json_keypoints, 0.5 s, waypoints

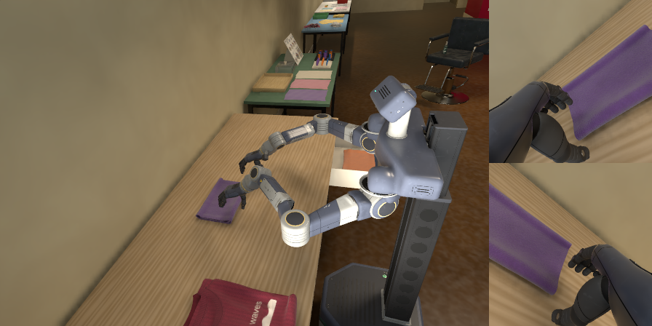R 650 -118 911, 14 0 -99, 99 0 14, 72, tips 15 3 125, 21 91 125, 4 91 125, -12 92 122, -28 93 108. L 651 133 911, 14 0 -99, -99 0 -14, 72, tips 15 -3 125, 21 -91 125, 4 -91 125, -13 -91 122, -28 -93 108. Base. Camera 194 1100 1801, 31 -78 -54, -94 -32 -9
{"right": {"points": [634.0, -118.6, 1030.1, 604.5, -118.2, 905.0, 695.9, -118.2, 917.4], "thumb": [15.1, 3.5, 124.6], "index": [21.2, 90.7, 125.5], "middle": [4.0, 90.8, 125.0], "ring": [-12.2, 91.5, 121.5], "little": [-27.7, 92.6, 108.0]}, "left": {"points": [634.3, 133.2, 1030.3, 605.1, 133.2, 905.1, 696.6, 133.1, 917.9], "thumb": [15.1, -3.3, 124.8], "index": [20.8, -90.5, 125.5], "middle": [4.1, -90.9, 125.3], "ring": [-12.5, -91.3, 121.6], "little": [-27.7, -92.9, 107.9]}, "base": [0.0, 0.0, 0.000]}

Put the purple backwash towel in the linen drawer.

{"right": {"points": [660.8, -109.9, 1000.6, 637.4, -109.5, 876.5, 715.5, -109.6, 886.8], "thumb": [15.2, 17.2, 124.6], "index": [21.2, 83.4, 125.5], "middle": [4.0, 85.9, 125.0], "ring": [-12.2, 89.5, 121.5], "little": [-27.8, 90.6, 108.9]}, "left": {"points": [658.8, 142.6, 1000.7, 631.9, 142.2, 876.0, 717.8, 142.2, 887.6], "thumb": [15.1, -8.5, 124.8], "index": [20.8, -87.0, 125.5], "middle": [4.1, -88.9, 125.2], "ring": [-12.5, -89.3, 121.6], "little": [-27.7, -90.9, 108.9]}, "base": [0.4, 0.5, 0.000]}
